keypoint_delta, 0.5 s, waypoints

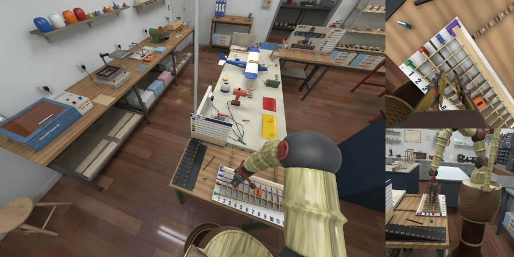R 294 946 276, 0 100 0, 82 0 57, 24. Base. Camera 1041, 0 78 62, 100 0 0

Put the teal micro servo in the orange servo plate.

R401501527520500483479500515 B500500500
